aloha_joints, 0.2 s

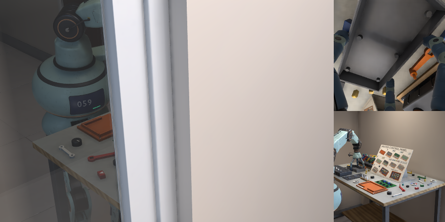R joints -55 64 45 -8 66 45, 369 571 37, 1 1 -100, 97 23 1, 122, tips 0 -76 146, 56 35 149, -56 35 149. Torso joints 251. Base. Camera 1956 -633 905, -80 41 -44, 47 88 -4
[-0.965, 1.113, 0.781, -0.143, 1.150, 0.785, 0.86, 0.000, -0.076, 0.146, 0.056, 0.035, 0.149, -0.056, 0.035, 0.149, 0.251, 0.000, 0.000, 0.000]

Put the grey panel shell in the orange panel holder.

[-0.961, 1.023, 0.883, -0.142, 1.138, 0.782, 0.75, 0.000, -0.058, 0.149, 0.052, 0.021, 0.150, -0.052, 0.022, 0.150, 0.251, 0.000, 0.000, 0.000]
